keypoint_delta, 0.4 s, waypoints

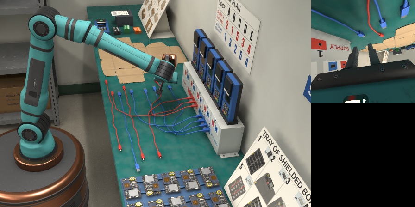R 93 1019 1664, 13 67 73, -99 1 17, 26. Base. Camera 1098, 2 57 82, 100 -3 0

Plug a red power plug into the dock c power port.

R508512575410499516414499470
